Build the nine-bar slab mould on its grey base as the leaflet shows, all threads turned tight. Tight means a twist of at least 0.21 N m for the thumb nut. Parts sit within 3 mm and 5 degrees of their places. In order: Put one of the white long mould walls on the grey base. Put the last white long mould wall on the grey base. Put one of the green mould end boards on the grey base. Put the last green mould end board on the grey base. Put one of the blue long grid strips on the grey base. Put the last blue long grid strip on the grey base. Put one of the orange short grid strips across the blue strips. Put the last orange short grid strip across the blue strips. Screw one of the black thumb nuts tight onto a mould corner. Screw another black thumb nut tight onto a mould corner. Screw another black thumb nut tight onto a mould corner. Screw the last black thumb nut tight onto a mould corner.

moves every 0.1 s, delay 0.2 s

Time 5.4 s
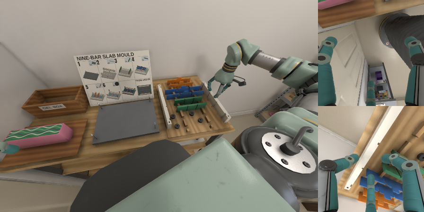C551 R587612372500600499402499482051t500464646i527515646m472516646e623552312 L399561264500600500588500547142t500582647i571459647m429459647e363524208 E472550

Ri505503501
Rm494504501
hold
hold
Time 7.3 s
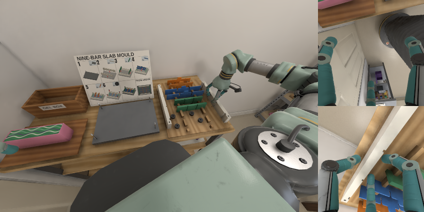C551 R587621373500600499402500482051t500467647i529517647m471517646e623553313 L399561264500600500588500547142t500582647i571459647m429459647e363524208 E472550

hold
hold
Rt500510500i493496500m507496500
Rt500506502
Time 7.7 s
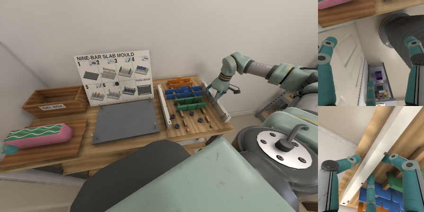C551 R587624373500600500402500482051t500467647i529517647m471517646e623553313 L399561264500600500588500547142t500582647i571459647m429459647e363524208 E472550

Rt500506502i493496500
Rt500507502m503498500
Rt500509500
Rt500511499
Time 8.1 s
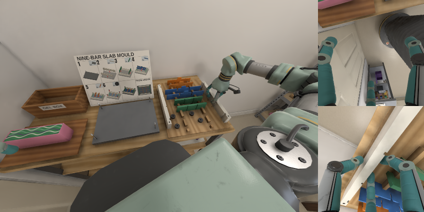C551 R587624373500600500402500482037t500474648i523513647m477513646e623553313 L399561264500600500588500547142t500582647i571459647m429459647e363524208 E472550

Rt500513497
Rt500513496m501499500
Rt500515495i500497500m501497500
Rt500517493i500494499m502494500
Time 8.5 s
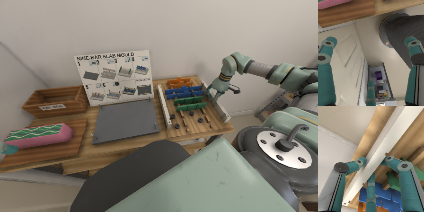C551 R587624373500600500402500482031t500481649i521513647m478513647e623553313 L399561264500600500588500547142t500582647i571459647m429459647e363524208 E472550

Rt500518491i499491498m502491499
Rt500520489i499488497m502488498
Rt500521488i497487496m504487496
hold
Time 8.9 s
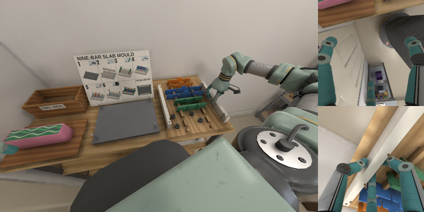C551 R587624373500600500402500482030t500485649i522516647m478516648e623553313 L399561264500600500588500547142t500582647i571459647m429459647e363524208 E472550

R500492498
R500480498 L499499498
R499462499
R496446499
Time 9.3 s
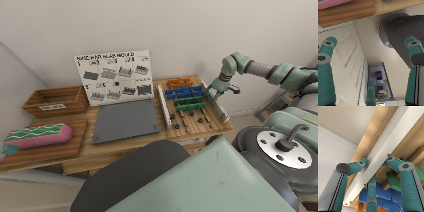C551 R587624372500600500402500482029t500486648i522516647m479516647e623553313 L399561264500600500588500547142t500582647i571459647m429459647e363524208 E472550

R486439497500496500500
R471442496500491500500
R454454495500485500500
R441471495500481499500e477496532 Le500500502
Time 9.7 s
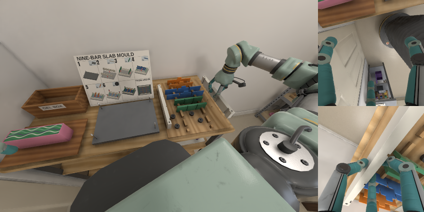C551 R586610372500600500402500482029t500486648i522516646m479516647e623552312 L399561264500600500588500547142t500582647i571459647m429459647e363524207 E472550

R434485494500478499500e472496536
R431493494500477500500e468496538
R430496493499477500500e463496539
R429498492499477500500
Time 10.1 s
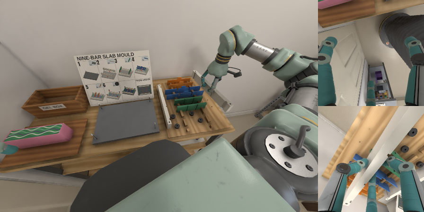C551 R572599372500600500406500466029t500486648i522516646m479516647e617551321 L399561264500600500588500547142t500582647i571459647m429459647e363524208 E472550

R429498492500477500500
R429497493500476501500
R429497493500476501500
R429498493500477501500
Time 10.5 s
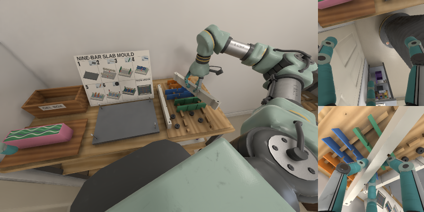C551 R547598370501600500420500440029t500486648i522516646m479516647e606550333 L399561264500600500588500547142t500582647i571459647m429459647e363524207 E472550

R429498493500477500500
R430498493500477500500
R430498493499477500500
R430497493499477501500
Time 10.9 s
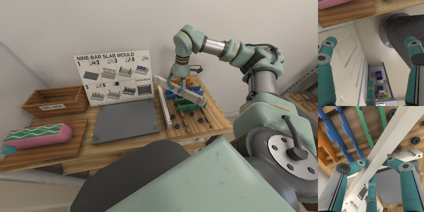C551 R523598368501600500439500421029t500486648i522516646m479516647e589549345 L399561264500600500588500547142t500582647i571459647m429459647e363524207 E472550

R430497493500477501500
R430497493500476501500
R430498494500476501500
R430498493500477501500
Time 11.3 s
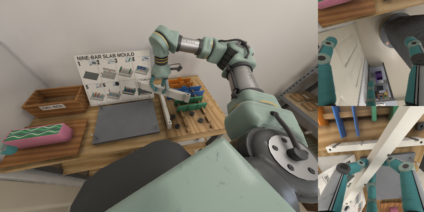C551 R501598366501600499461499408029t500486648i522516646m479516647e569548353 L399561264500600500588500547142t500582647i571459647m429459647e364524207 E472550

R430498493500477501500
R430498493500477501500
R431500494500477501500
R433503494500478501500
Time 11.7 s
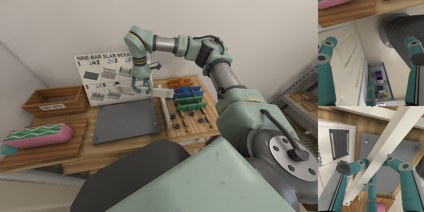C551 R477598365501600498487498401029t500486648i522516646m479516647e547546355 L399561264500600500588500547142t500582647i571459647m429459647e364524207 E472550

R444509495500481501500
R461515496500486501500
R479516497
hold
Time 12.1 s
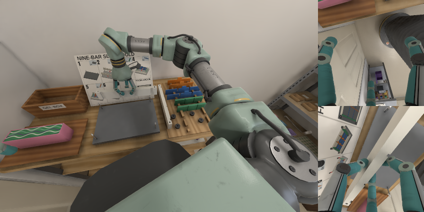C551 R457599363501600498510498400029t500486648i522516646m479516647e525545353 L399561264500600500588500547142t500582647i571459647m429459647e364524207 E472550

R499504499
hold
hold
hold
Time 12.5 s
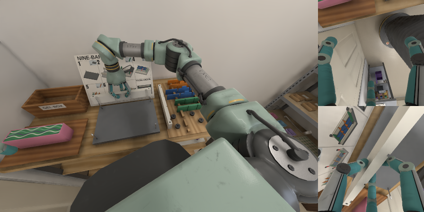C551 R450604362500600498519498402029t500486648i522516646m479516647e519547351 L400561264500600500588500547142t500582647i571459647m429459647e364523207 E472550

hold
hold
R503498500
hold
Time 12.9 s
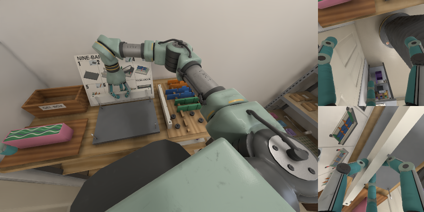C551 R449604363500600498519498402029t500486648i522516646m479516647e519547351 L400561264500600500588500547142t500582647i571459647m429459647e364524207 E472550

hold
hold
R502497499
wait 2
R502498501
R502499502499500501500
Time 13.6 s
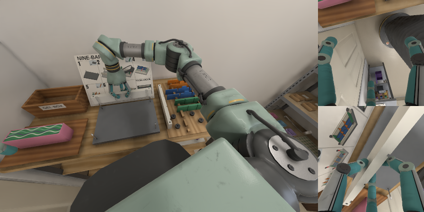C551 R450604363500600498519498402029t500486648i522516646m479516647e519547351 L400561264500600500588500547142t500582647i571459647m429459647e364524207 E472550

hold
R502500501
hold
R501500500
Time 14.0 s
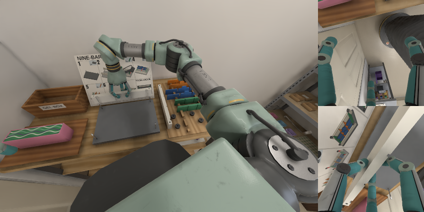C551 R450605363500600497519497402029t500486648i522516646m479516647e520548351 L400561264500600500588500547142t500582647i571459647m429459647e364524207 E472550

R501501499
R501503499
R502505499
R502505499
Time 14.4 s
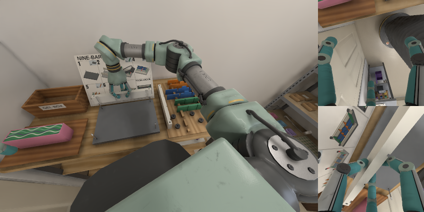C551 R450605363499600497519497402029t500486648i522516646m479516647e520548351 L400561264500600500588500547142t500582647i571459647m429459647e364524207 E472550

hold
hold
hold
hold
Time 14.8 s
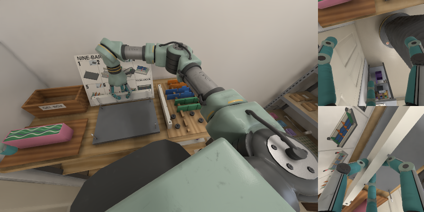C551 R450607363500600497519497402029t500486648i522516646m479516647e520549351 L400561264500600500588500547142t500582647i571459647m429459647e364524207 E472550

R502501499
R502503499
R502505499
R501505500
R501503500
hold
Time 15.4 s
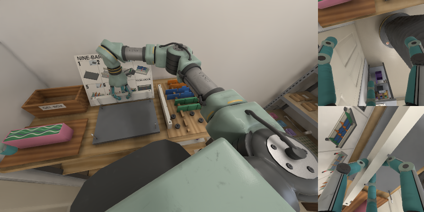C551 R450609363500600497519497402029t500486648i522516646m479516647e520550352 L400561264500600500588500547142t500582647i571459647m429459647e364524207 E472550

hold
hold
R502504499
R502511499
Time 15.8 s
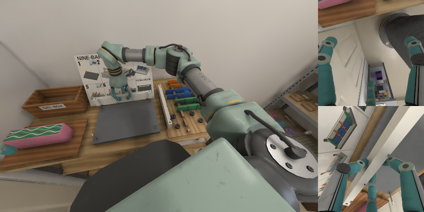C551 R450610364500600497519497402029t500486648i522516646m479516647e520551352 L400561264500600500588500547142t500582647i571459647m429459647e364524207 E472550

R502518499
R501520499
R501520499
R501518499
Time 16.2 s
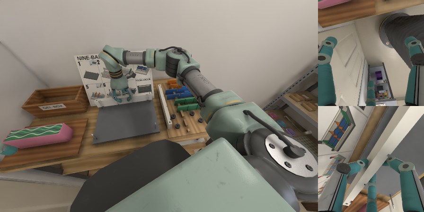C551 R450614364500600497519497402029t500486648i522516646m479516647e520553352 L400561264500600500588500547142t500582647i571459647m429459647e364524207 E472550

R502512499
hold
hold
hold
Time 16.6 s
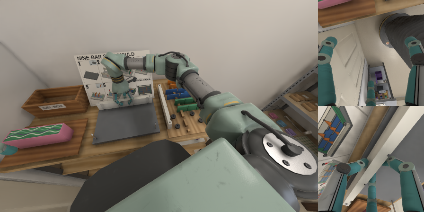C551 R450620363500600497519497402029t500486648i522516646m479516647e520558351 L400561264500600500588500547142t500582647i571459647m429459647e364524207 E472550

Rt500516492i496494498m503490498
Rt500505497i499497499m501497499
R501497500t500499500i501500500m499500500
R501494499t500498500i502500500m498501500
R502484499t500497500i503501500m497501500
R504472499500498500500t500497500i504502500m496502500
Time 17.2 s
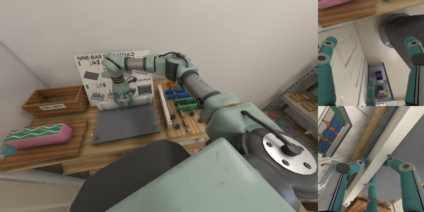C551 R450621363499600497519497402031t500485648i521517646m479517647e520558351 L399561264500600500588500547142t500582647i571459647m429459647e364524207 E472550

R511460500500493501500t500482498i511504500m489504500
R519455500501487501500i511503500m490503499
R527465499501481501500t500488498i507501500m495500499
R532479499501478500500t500497500i500498500m501497500
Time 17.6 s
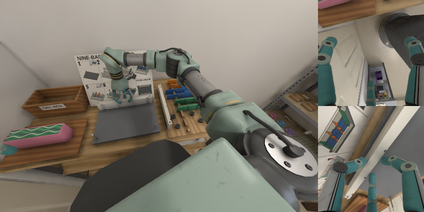C551 R451614364499600497521497402043t500477648i527519647m473519647e521553352 L400561264500600500588500547142t500582647i571459647m429459647e364524207 E472550

R535492499500476500500i496497500m503497500
R535497500500475500500t500501500i496497500
R535499500500475500500
R534499499500475500500m501499500
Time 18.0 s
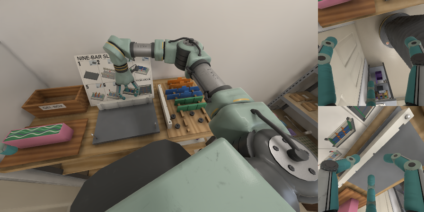C551 R459605364499600498543499410055t500466647i532519647m469518647e530546354 L399561264500600500588500547142t500582647i571459647m429459647e364524207 E472550

R534499499500475500500
R535498499500475501500
R535498499500475501500
R535499499501475500500
